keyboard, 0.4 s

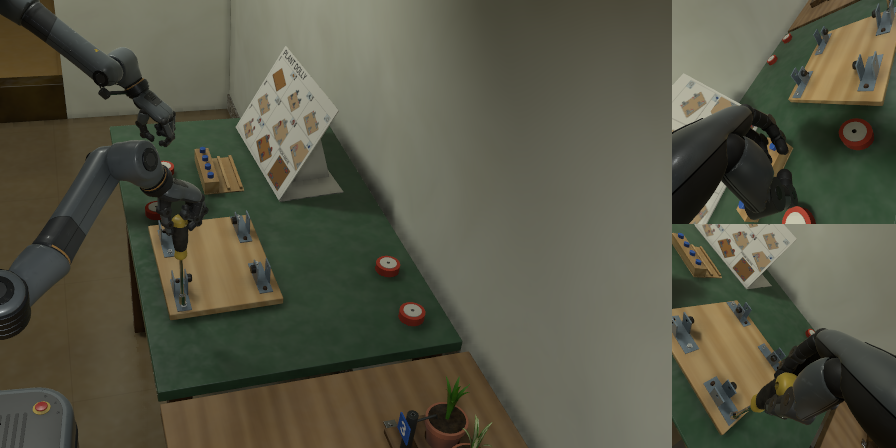R -232 977 1322, -1 100 -2, 75 3 66, 24, tips 20 27 126, 25 66 126, 6 67 122, -14 43 56. L -370 1076 1812, 1 100 1, -95 0 32, 8, tips 17 -29 107, 25 -64 109, 6 -44 75, -13 -40 67. Base. Camera 2022, 5 58 81, 100 -9 0

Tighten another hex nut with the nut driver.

R> s3 q51 x15
